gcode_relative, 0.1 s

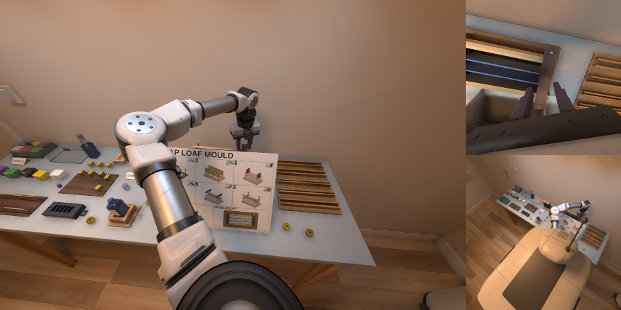R 801 13 1020, 0 0 -100, 41 -91 0, 40. Base. Camera 253 8 1486, 73 7 -68, 10 -100 0

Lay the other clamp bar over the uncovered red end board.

G91 G1 X-1.6 Y2.4 Z0.6 A-0.5 B0.3 C3.4 S39.8
